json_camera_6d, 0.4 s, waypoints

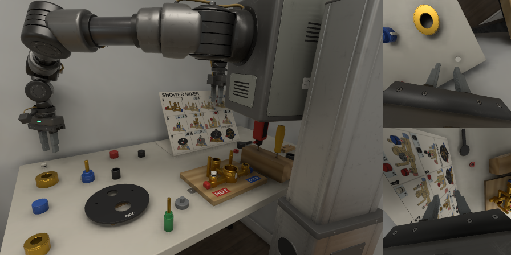R 121 -135 1006, -4 96 29, 55 26 -80, 37. L -511 75 744, -3 96 28, -97 -10 22, 32. Base. Camera 386, 4 -96 -29
{"right": {"position": [0.121, -0.135, 1.006], "rotation": [0.837, -0.124, 0.533, 0.546, 0.264, -0.795], "gripper": 0.037}, "left": {"position": [-0.511, 0.075, 0.744], "rotation": [-0.243, 0.269, -0.932, -0.970, -0.099, 0.224], "gripper": 0.032}, "base": [0.000, 0.000, 0.000]}

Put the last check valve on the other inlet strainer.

{"right": {"position": [0.121, -0.135, 1.006], "rotation": [0.837, -0.124, 0.533, 0.546, 0.263, -0.795], "gripper": 0.037}, "left": {"position": [-0.545, 0.098, 0.748], "rotation": [-0.184, 0.277, -0.943, -0.982, -0.094, 0.164], "gripper": 0.032}, "base": [0.000, 0.000, 0.000]}
